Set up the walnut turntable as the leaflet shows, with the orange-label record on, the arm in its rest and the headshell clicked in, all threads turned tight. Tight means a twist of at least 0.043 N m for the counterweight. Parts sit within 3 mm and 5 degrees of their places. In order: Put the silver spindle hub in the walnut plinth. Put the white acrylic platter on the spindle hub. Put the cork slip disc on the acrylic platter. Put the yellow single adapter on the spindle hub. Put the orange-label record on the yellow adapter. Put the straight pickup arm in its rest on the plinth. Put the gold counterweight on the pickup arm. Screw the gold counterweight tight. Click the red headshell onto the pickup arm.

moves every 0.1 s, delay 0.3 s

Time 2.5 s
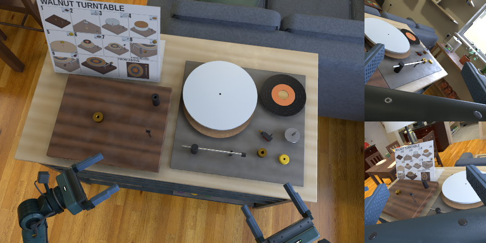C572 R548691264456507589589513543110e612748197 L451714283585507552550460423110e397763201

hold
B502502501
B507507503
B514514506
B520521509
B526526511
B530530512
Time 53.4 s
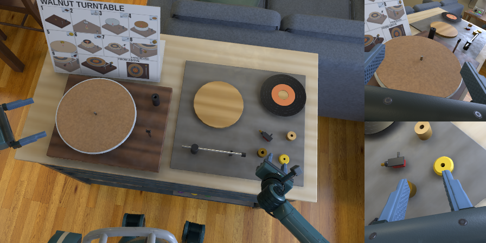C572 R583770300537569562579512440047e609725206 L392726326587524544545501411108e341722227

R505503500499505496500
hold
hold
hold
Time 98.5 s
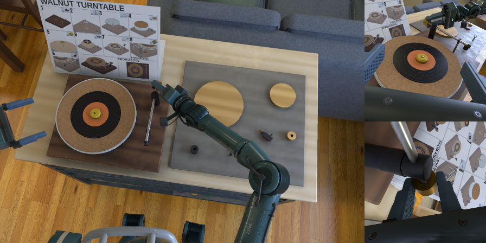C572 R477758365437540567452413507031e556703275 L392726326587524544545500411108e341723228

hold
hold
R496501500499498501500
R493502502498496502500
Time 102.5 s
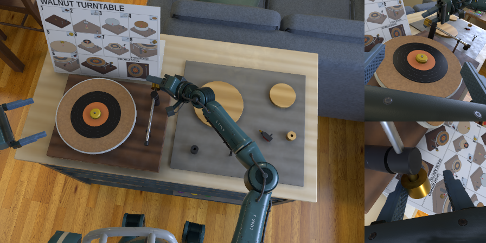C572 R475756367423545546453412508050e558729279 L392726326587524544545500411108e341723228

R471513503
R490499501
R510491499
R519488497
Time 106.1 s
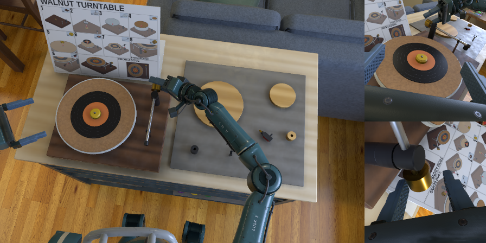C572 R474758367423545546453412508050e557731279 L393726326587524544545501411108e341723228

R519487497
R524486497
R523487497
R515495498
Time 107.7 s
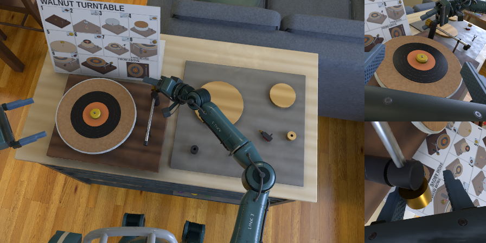C572 R472757367423545546453412508050e557730279 L392726326587524544545500411108e341724228

R497506496500500504500
R496506496500500505500
R496505497501500504500
R497504498
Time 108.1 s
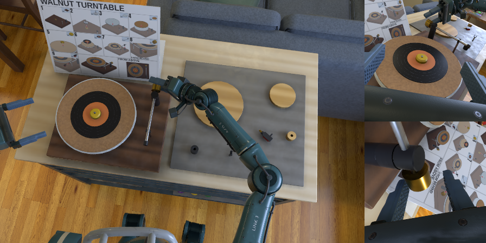C572 R476757366423544546454411507050e560730278 L392726326587524544545501411108e341724228

R499501499500500501500
hold
R500500500500500500479
hold
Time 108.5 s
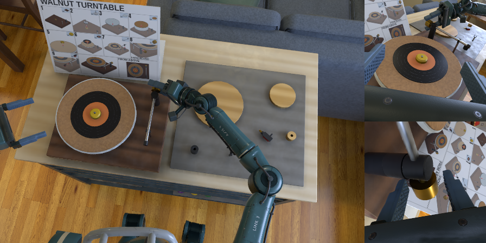C572 R475759365420539546459409507050e561734277 L392726326587524544545501411108e341724228

hold
hold
hold
hold
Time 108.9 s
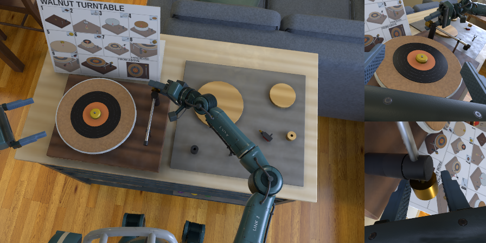C572 R475759365420539546460409507039e561734277 L392726326587524544545501411108e341724228

R500500500500500500497
R500501500499500498497
R500501500499500495497
R500501499499499491497e495480503
R500502499498500488500
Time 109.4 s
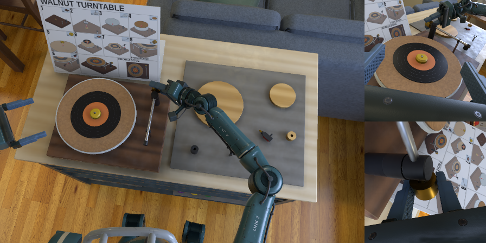C572 R475759365420539546459409507031e561734277 L392726326587524544545501411108e341724228

R501502499498500487500
R501503499498500486500
R501503499498500486506
R501502499498500487500
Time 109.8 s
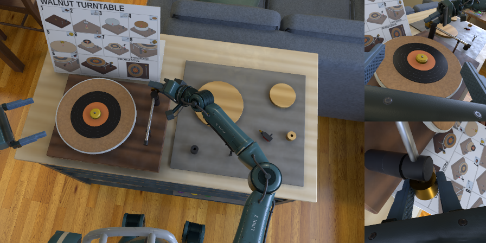C572 R475759365426550545447415508032e559727278 L392726326587524544545501411108e341723228

R501502499498499490500
R501502499498499493500
R501501499499500496500
hold
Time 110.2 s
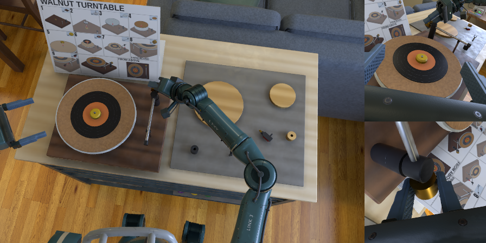C572 R475760365437565544432427510031e554718279 L392726326587524544545501411108e341723228

hold
R500501499500500499519
hold
hold
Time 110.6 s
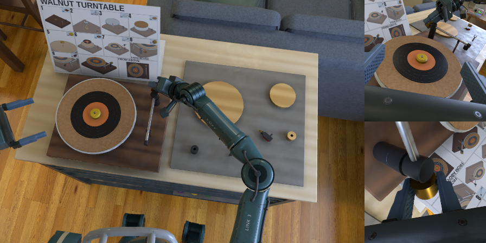C572 R475760365440567543429430511031e552716280 L392726326587524544545501411108e341723228

hold
hold
hold
R503495498
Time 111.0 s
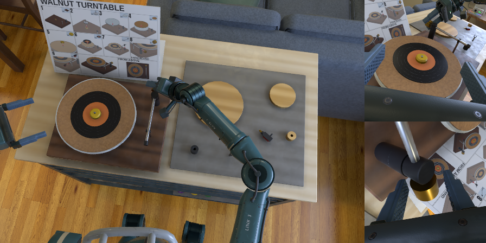C572 R475760364441568543429431511050e552716280 L392726326587524544545501411108e341723228

R507489495
R511483492498501502500
R513481491496502504497
R512486493494505507500
R511493494491507510496
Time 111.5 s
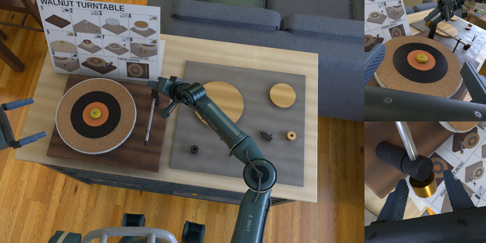C572 R477758363441568543429431511050e554714279 L392726326587524544545501411108e341723228

R513497494489508512500
R517498493488509512500
R522499490488509511500
R527500488488509511497e526503487
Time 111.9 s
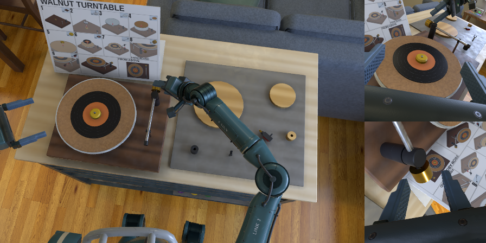C572 R482752360437566541437425522046e561713276 L392726326587523544545501411108e341723228

R532501487488509511500e528502484
R536503486488510510500
R540505485488510508500
R542506484488511508496
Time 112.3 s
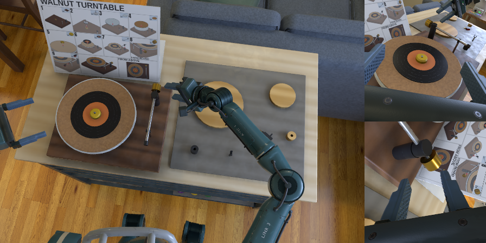C572 R492751356431561539456422544043e571714271 L392726326587523544545501411108e341723228

R544507483489512508500
R546508482489512507500
R546508482489512506500e525501470
R546509483489513505497e521497471
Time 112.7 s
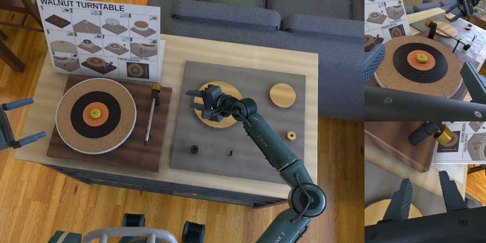C572 R509753349429558540476427564039e585716261 L392726326587523544545501411108e341723228

R546510484489514505500
R546511484489514505500
R544510484489514504500
R542511485489514503496
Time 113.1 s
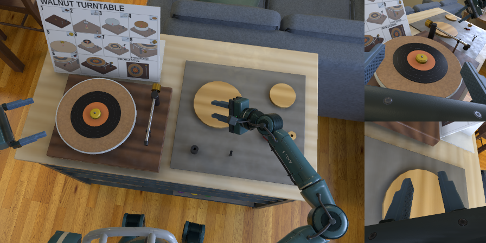C572 R530757341432558544497437578036e596717247 L392726326587523544545501411108e341723228

R539511486489514504500
R538512487489514504500
R537511488489514504500
R534512488489514504500e505499483
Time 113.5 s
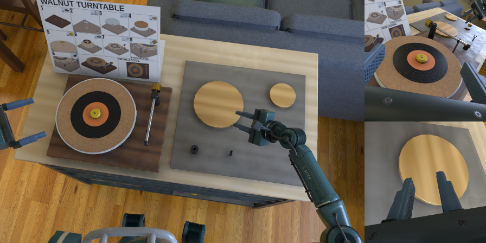C572 R549761334438562549519452585032e603718235 L392726326587523544545501411108e341723228

R531512490489514504500
R528512491489513505497
R524512492489513506500
R520512494489513506500
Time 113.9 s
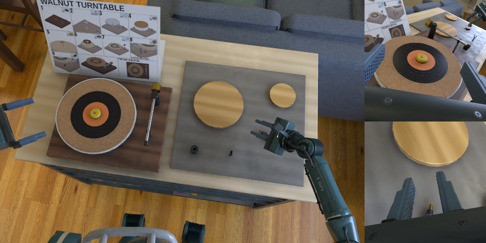C572 R566766328445566551541468586032e606719226 L392726326587524544545501411108e341723228

R513511496490511506500
R508510498491510507500
R505508499493507505500
R502504500496504503500
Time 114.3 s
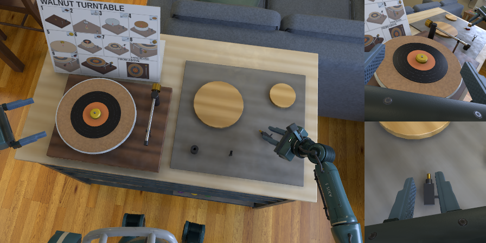C572 R576772325449570550560487579029e607720223 L392726326587524544545501411108e341723227

R501502500498502502500
hold
hold
hold
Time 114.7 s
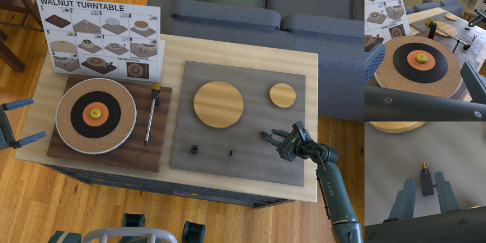C572 R579775324449571548569500573029e607721223 L392726326587524544545501411108e341723227

R498504501
R496508503500501500500
R494511504
R494512505500501500500
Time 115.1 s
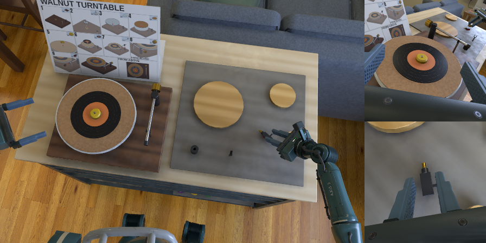C572 R579775324449571548569501572029e607721223 L392726326587524544545501411108e341723227

R494510505
R495508505500500500497
R496506504500500500497
R497504503
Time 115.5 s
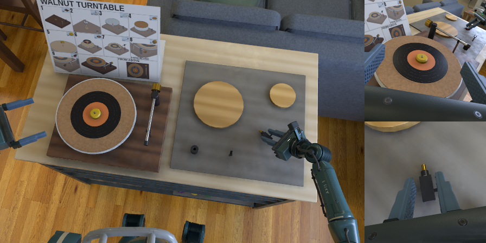C572 R577780326450571549570501571029e606722226 L392726326587524544545501411108e341723227

R498502502
hold
hold
R501500500500500499474
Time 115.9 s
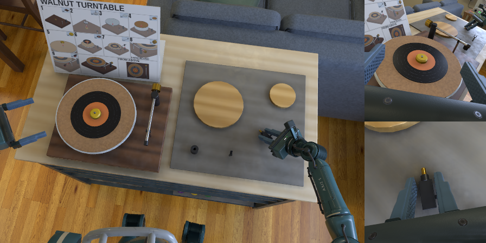C572 R575783327449571549570501571026e606722228 L392726326587524544545501411108e341723227

hold
hold
hold
hold
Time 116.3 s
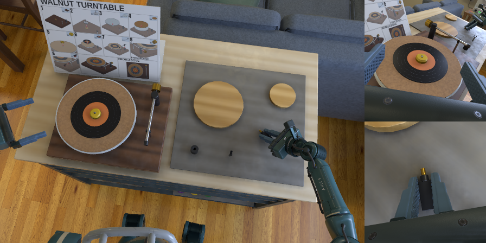C572 R575783327450572549570500571017e606722228 L392726326587524544545501411108e341723227

hold
R500493500
R499486500500501500500
R494480498500506500500e501488492
R486476496500510500500e503490485
R475473492500512500500e504495482
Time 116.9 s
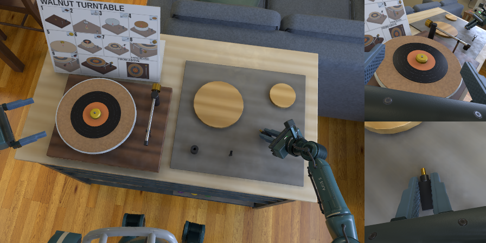C572 R575780328450572549570500571017e606722228 L392726326587524544545501411108e341723227

R465475489500513500500e503495485
R458480487500513501500e501492491
R455483487500511501500e499494500
R454486487500510500500e497494508
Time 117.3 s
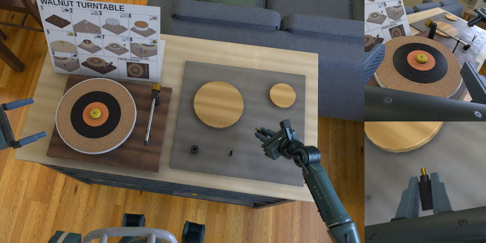C572 R567770325458572556580500560017e607718222 L392726326587524544545501411108e341723228

R454488486500510500500
R454489486500509501500
R454490486500509501500
R453491486500509501500
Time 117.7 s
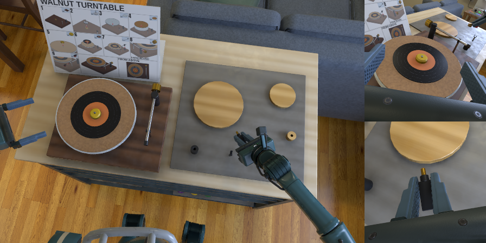C572 R546763319468571562589500546017e606715222 L392726326587524544545500411108e341723228

R452492487499509500500e478476538
R451494487499509500500e470473543
R451494487500509501500e465475543
R452495487500509501500e457477543
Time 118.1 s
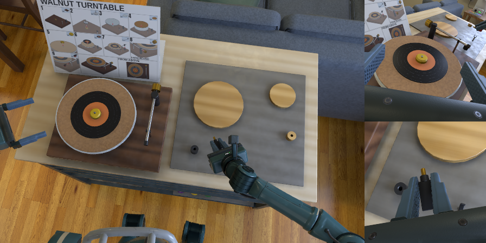C572 R525758312476571566594500534017e602709233 L392726326587524544545501411108e341723228

R452496487500509500500e449478543
R451496488500509500500e442479539
R450498489500510501500
R451499491500511501500
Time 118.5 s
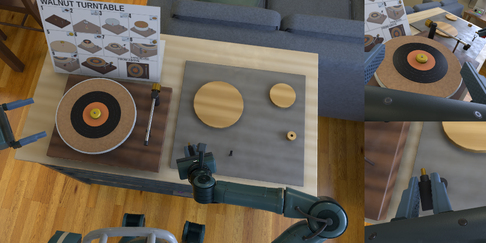C572 R504756307486572568598500520017e586697252 L392726326587524544545501411108e341723228

R452501493500512500500
R459505497500512500500e436497516
R467507500500512500500
R479505502500510500500
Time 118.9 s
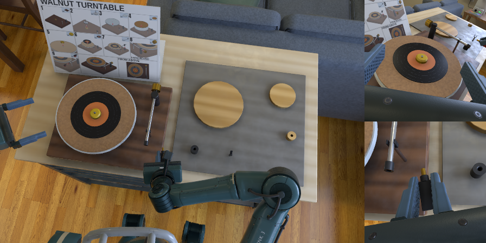C572 R482755302497571570600500504017e558690268 L392726326587524544545501411108e341723228

R489504502500506501500
R496502502500503501500
hold
hold
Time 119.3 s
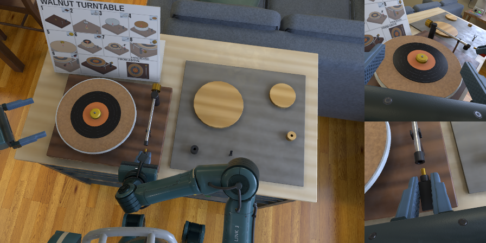C572 R469757303509571569599500487017e535690273 L392726326587524544545501411108e341723228

hold
R501501503500499499500
R501502506
R501501507
R501500506
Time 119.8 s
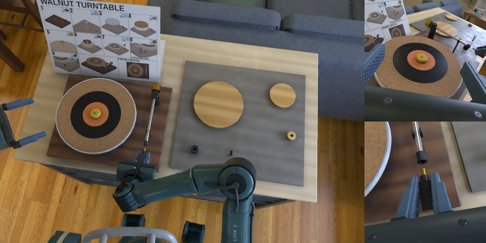C572 R469758303510571569599500486017e534691274 L392726326587524544545501411108e341723227

R501500505
R501500505
R501500504
R501500503
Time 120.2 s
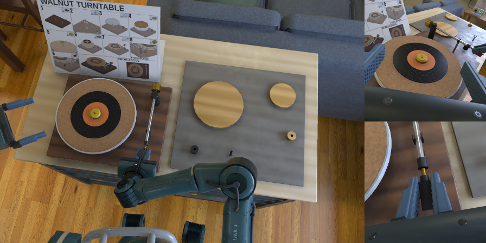C572 R469758306510571569599500487017e534691274 L392726326587524544545501411108e341723228

hold
hold
hold
R500500502
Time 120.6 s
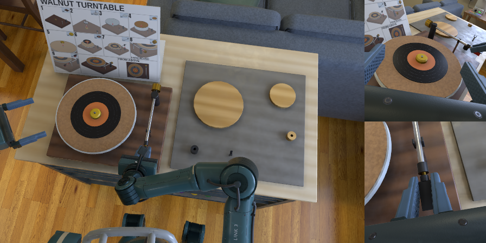C572 R470758308510571569599500487017e535692274 L392726326587524544545501411108e341723227

R500500504
R501500505
R501500507
R502500509
R502500510
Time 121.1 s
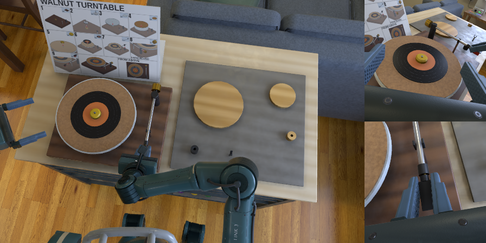C572 R470758308510572569599500487017e535692274 L392726326587524544545501411108e341723227

hold
hold
R502501505
R501501502
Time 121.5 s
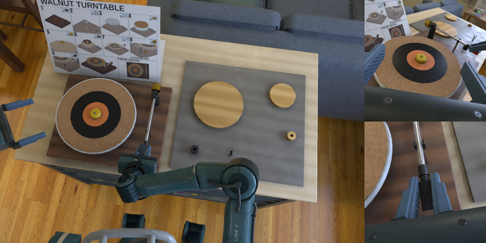C572 R470758309509572569599500487017e536692274 L392726325587523544545501411108e341723227

R501501498
R500501495
R499500495
R499500495
hold
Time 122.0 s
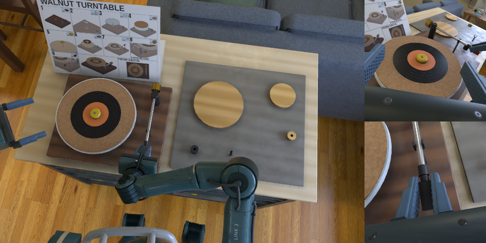C572 R470758308510571569599500487017e535692275 L392726326587524544545500411108e341723228

hold
R499500498
R500500500499500500513
hold
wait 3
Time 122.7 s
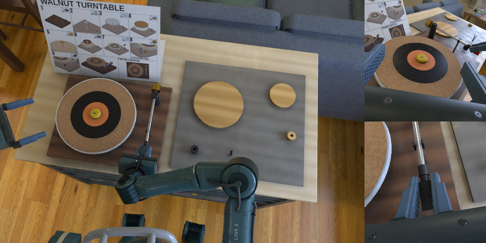C572 R470758308510572569599500487017e535692275 L392726326587524544545501411108e341723227

R499496497
R499492494
R498487490
R499482487500500500514
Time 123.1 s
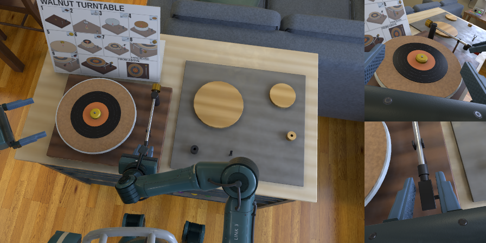C572 R470758308510572569599500487030e535692275 L392726326587524544545501411108e341723227

R502477487e504484490
R506473489500500500529
R516473488
R526475486500500500537
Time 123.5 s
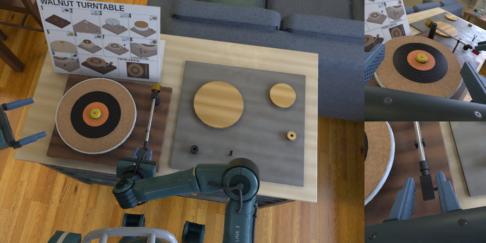C572 R469753304510572569599500487030e536689273 L392726326587524544545501411108e341723228

R529479485
R527484487500500499537
R519490491
R512495495
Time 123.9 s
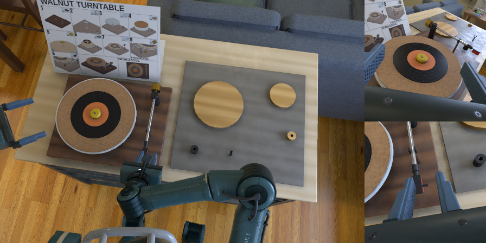C572 R476741298509572569599500487033e544682267 L392726326587523544545500411108e341723228

R506498497
hold
hold
hold
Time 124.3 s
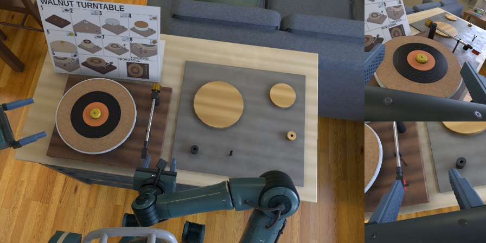C572 R485736294510572569599499487069e553680263 L392726326587523544545501411108e341723228

hold
hold
hold
hold
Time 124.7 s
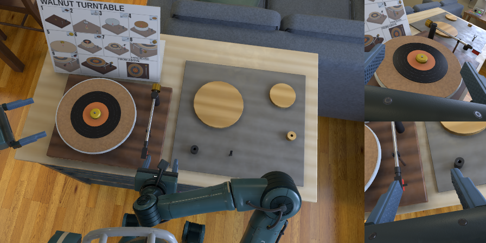C572 R486735294510572569599499487070e554680263 L392726326587524544545501411108e341723228

hold
hold
hold
hold
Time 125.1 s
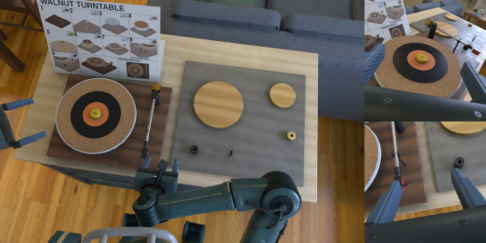C572 R486736294510572569599499487070e554680263 L392726326587524544545501411108e341723228

done
